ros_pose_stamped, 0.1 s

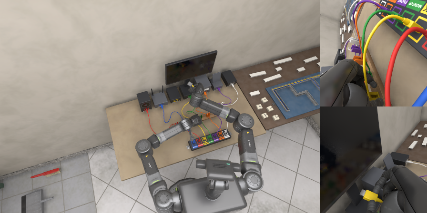R 728 -126 219, 66 28 -70, 39 -92 1, 5, tips 18 32 107, 18 60 108, 7 45 63, -10 43 56, -22 42 51. L 535 -102 39, 42 4 -91, -10 99 0, 12, tips 15 -28 124, 15 -66 125, 6 -43 74, -10 -41 66, -22 -39 59. Base. Camera -51 219 1461, 48 -7 -88, -20 -98 -4
right_pose: {position: {x: 0.7278, y: -0.1263, z: 0.2185}, orientation: {x: -0.904, y: -0.187, z: -0.378, w: 0.075}}
right_gripper: {position: 0.0054}
right_thumb: {thumb_x: 0.0179, thumb_y: 0.0320, thumb_z: 0.1068}
right_index: {index_x: 0.0181, index_y: 0.0597, index_z: 0.1082}
right_middle: {middle_x: 0.0067, middle_y: 0.0451, middle_z: 0.0626}
right_ring: {ring_x: -0.0101, ring_y: 0.0434, ring_z: 0.0556}
right_little: {little_x: -0.0220, little_y: 0.0421, little_z: 0.0507}
left_pose: {position: {x: 0.5346, y: -0.1024, z: 0.0387}, orientation: {x: -0.051, y: 0.975, z: 0.012, w: 0.215}}
left_gripper: {position: 0.0118}
left_thumb: {thumb_x: 0.0151, thumb_y: -0.0279, thumb_z: 0.1243}
left_index: {index_x: 0.0155, index_y: -0.0659, index_z: 0.1252}
left_middle: {middle_x: 0.0065, middle_y: -0.0435, middle_z: 0.0743}
left_ring: {ring_x: -0.0103, ring_y: -0.0405, ring_z: 0.0656}
left_little: {little_x: -0.0217, little_y: -0.0394, little_z: 0.0591}
base: {forward: 0.0000, left: 0.0000, turn_left: 0.000}

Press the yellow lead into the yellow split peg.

right_pose: {position: {x: 0.7276, y: -0.1264, z: 0.2187}, orientation: {x: -0.904, y: -0.187, z: -0.378, w: 0.075}}
right_gripper: {position: 0.0000}
right_thumb: {thumb_x: 0.0176, thumb_y: 0.0369, thumb_z: 0.1039}
right_index: {index_x: 0.0196, index_y: 0.0522, index_z: 0.1045}
right_middle: {middle_x: 0.0067, middle_y: 0.0451, middle_z: 0.0627}
right_ring: {ring_x: -0.0105, ring_y: 0.0430, ring_z: 0.0556}
right_little: {little_x: -0.0216, little_y: 0.0421, little_z: 0.0507}
left_pose: {position: {x: 0.5329, y: -0.0960, z: 0.0769}, orientation: {x: -0.051, y: 0.975, z: 0.012, w: 0.215}}
left_gripper: {position: 0.0119}
left_thumb: {thumb_x: 0.0150, thumb_y: -0.0279, thumb_z: 0.1243}
left_index: {index_x: 0.0154, index_y: -0.0657, index_z: 0.1251}
left_middle: {middle_x: 0.0064, middle_y: -0.0436, middle_z: 0.0745}
left_ring: {ring_x: -0.0105, ring_y: -0.0407, ring_z: 0.0652}
left_little: {little_x: -0.0209, little_y: -0.0397, little_z: 0.0584}
base: {forward: 0.0000, left: 0.0001, turn_left: 0.000}
